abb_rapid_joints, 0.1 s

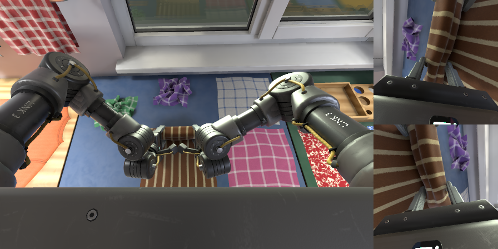R joints 62 6 -120 112 -68 -89 98, 421 -36 819, 75 23 -62, 64 1 77, 51. L joints 70 9 -136 119 -43 -91 89, 418 94 819, 76 -19 -62, -64 -2 -77, 51. Torso joints 799. Base. Head 0 62. Camera 115 -2 1475, 47 0 -88, 0 -100 0
T_ROB_R: MoveAbsJ [62.0,5.9,-119.7,112.1,-68.3,-89.2,98.5], vmax, fine, tool0;
T_ROB_R: g_MoveTo 50.5;
T_ROB_L: MoveAbsJ [70.2,9.4,-135.5,118.5,-42.7,-90.7,89.4], vmax, fine, tool0;
T_ROB_L: g_MoveTo 50.6;
Set_torso [798.7];
Set_base [0.0,0.0,0.0];
Set_head [-0.1,61.9];

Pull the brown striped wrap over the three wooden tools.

T_ROB_R: MoveAbsJ [60.3,5.6,-121.3,111.2,-66.0,-95.9,96.2], vmax, fine, tool0;
T_ROB_R: g_MoveTo 43.5;
T_ROB_L: MoveAbsJ [67.4,8.5,-135.5,117.0,-45.7,-97.4,91.2], vmax, fine, tool0;
T_ROB_L: g_MoveTo 42.7;
Set_head [-0.2,62.0];
